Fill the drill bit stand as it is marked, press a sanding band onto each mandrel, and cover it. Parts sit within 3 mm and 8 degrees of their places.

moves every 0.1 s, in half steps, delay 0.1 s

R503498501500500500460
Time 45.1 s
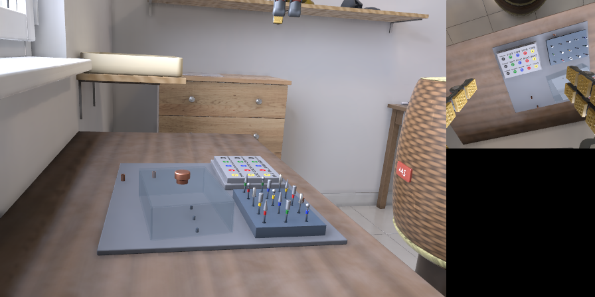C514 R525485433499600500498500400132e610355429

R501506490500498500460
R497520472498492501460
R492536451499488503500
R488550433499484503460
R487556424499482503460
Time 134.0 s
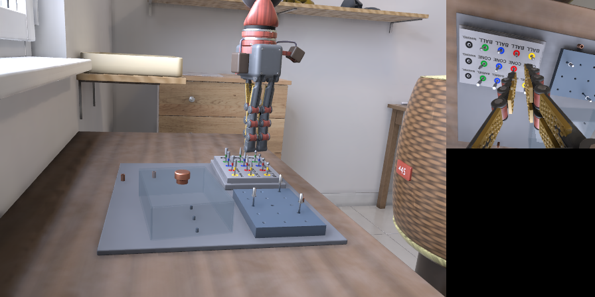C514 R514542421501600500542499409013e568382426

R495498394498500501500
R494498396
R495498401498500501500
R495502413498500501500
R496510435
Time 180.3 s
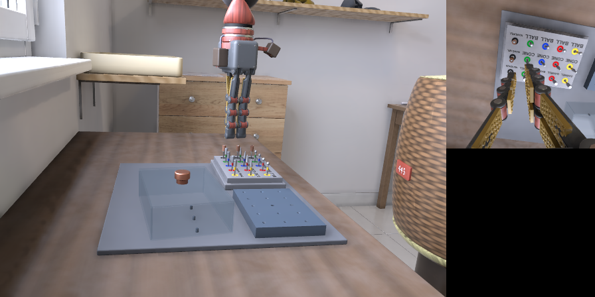C514 R505539441500600500540500408014e565385436

R467496397
R467498397498500501500
R470498399
R469496400
R469496400
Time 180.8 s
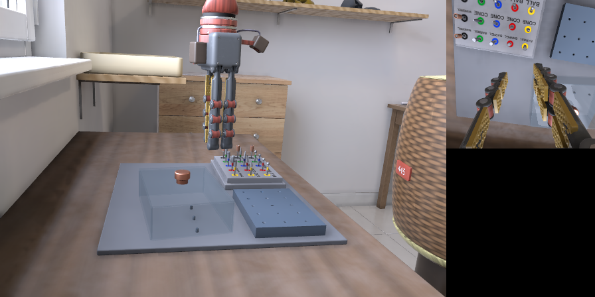C514 R496538413501600501540500408042e561386422

R469498400
R470498406
R473498416
R480500435
R485502455
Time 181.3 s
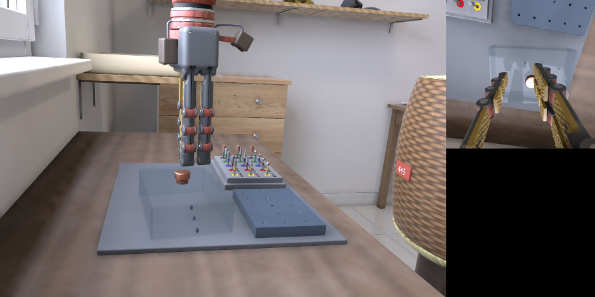C514 R487538387501600501540500408042e557392408

R494502478
hold
hold
hold
R501516502
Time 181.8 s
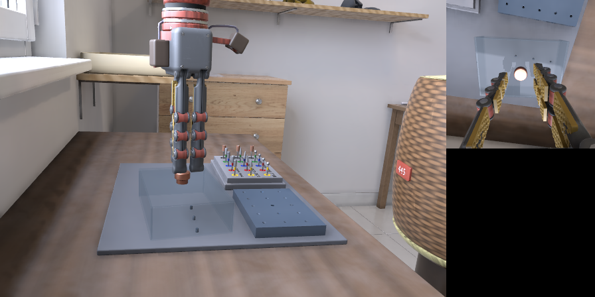C514 R486539383500600500540500408042e556394405

R501534502
R502530503
R499510503499500503460
R501500502499500503460
R505498501500500500460
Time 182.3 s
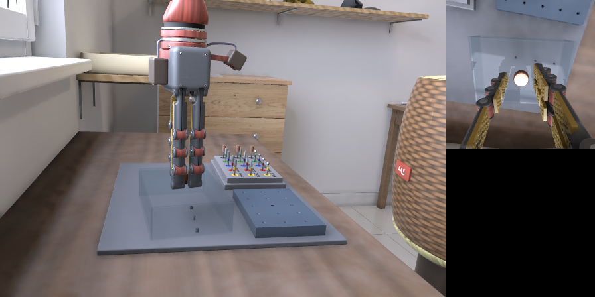C514 R486545383500600500540500408042e553397404

R503498501500500500500
R501498502500500500460
hold
hold
hold
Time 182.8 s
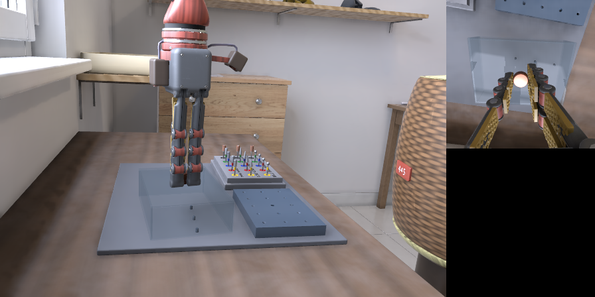C514 R486545383500600500540500408022e553398404

hold
R501482502
R501466502
R501440502
R506422506
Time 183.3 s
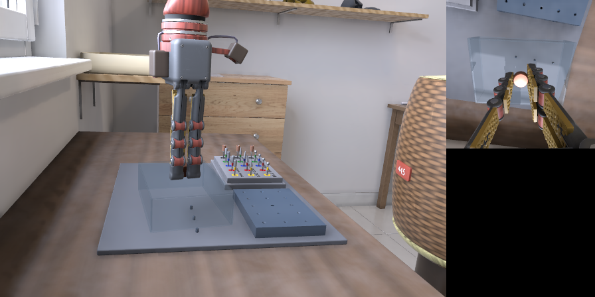C514 R486541383500600500540500408021e554396404

R517422529500502500500
R531436556
R542464579499504498500
R548484588499506498500
R551496593502508499500
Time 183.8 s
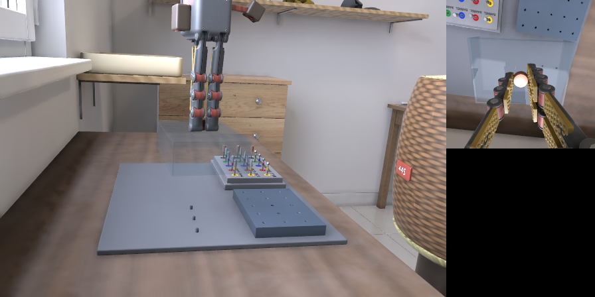C514 R493526396500600499538499408021e564383412

R548496593502508499500
R551498593502506499500
R551496593502506499500
R550498592502506499500
R547506586502508499500
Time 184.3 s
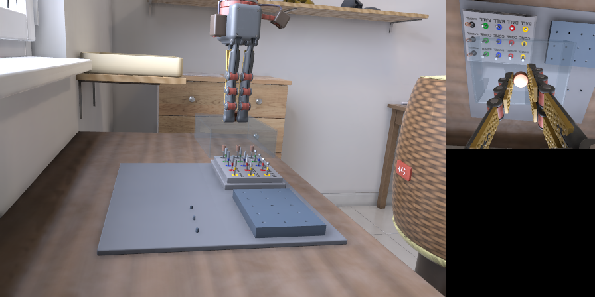C514 R505526421500600499532499405021e572377424

R536526569
R528544546
R513548522
R504540507
R503520501
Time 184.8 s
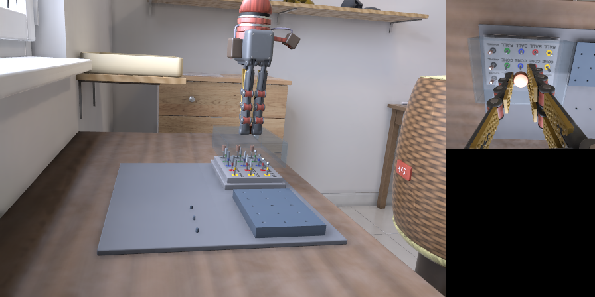C514 R512536435500600500529500404021e571379432

R503504501
hold
hold
R501500502
R500506500
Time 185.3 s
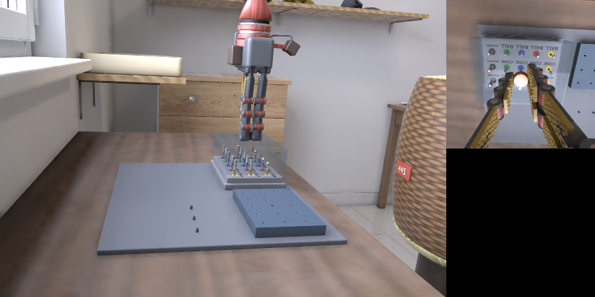C514 R512538435500600500529500404021e569381432

R502508499502502499500
R503508501
R503508501
R504510502
R503508501
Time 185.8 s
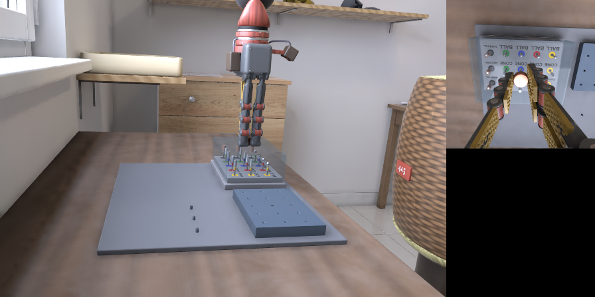C514 R512542435501600501528500404021e567383432

R503506501
hold
hold
R501500502
R501498502500500500520
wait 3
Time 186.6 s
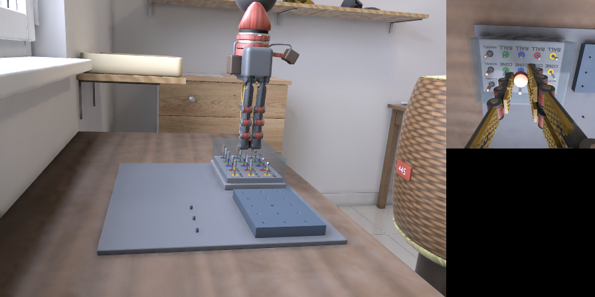C514 R512542435500600501528501404021e567384432

hold
hold
hold
hold
hold
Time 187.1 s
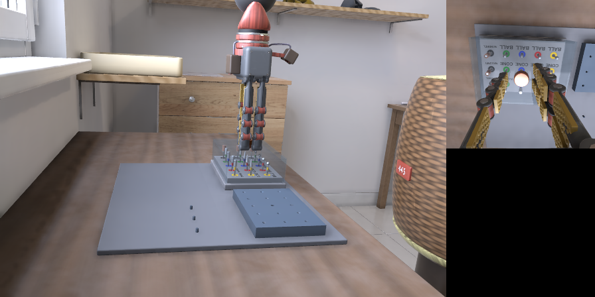C514 R512542435500600501528501404041e567384432

hold
R503478501
R503456501500498500528
R500432500
R501416502
R501410502
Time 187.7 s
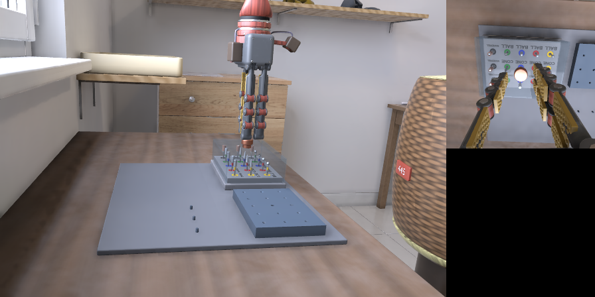C514 R512535434500600501529501404042e572379431

R501416502
R501436502
R501456502
R501478502
hold
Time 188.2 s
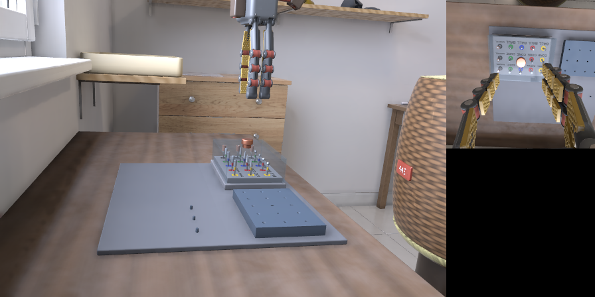C514 R513516435500600501529501404069e583369431

hold
R503496501
hold
hold
hold
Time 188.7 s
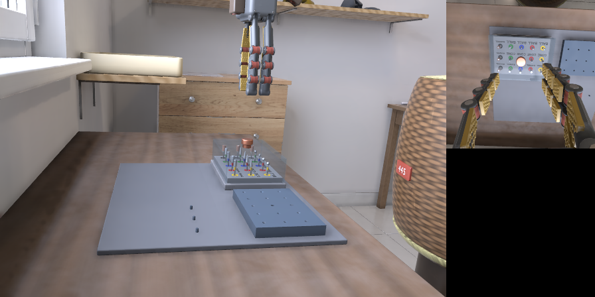C514 R512515434500600501529501404069e583369431

hold
hold
hold
hold
hold
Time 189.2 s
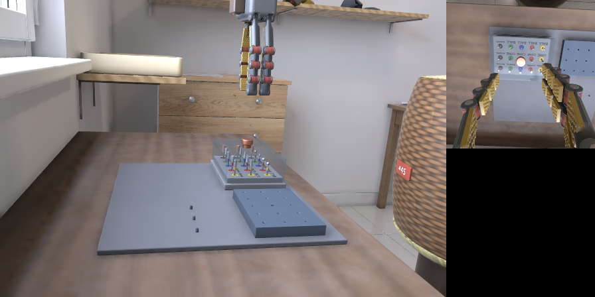C514 R512515434500600501529501404069e583369430

hold
hold
hold
hold
hold
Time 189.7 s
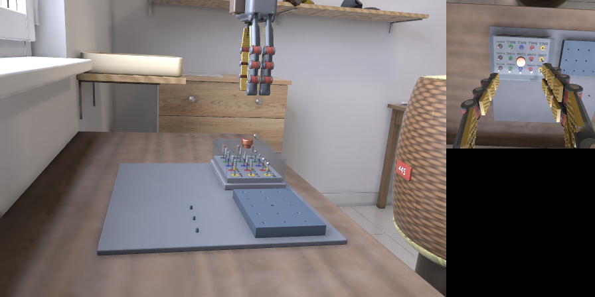C514 R512515434500600501529501404069e583369430

done
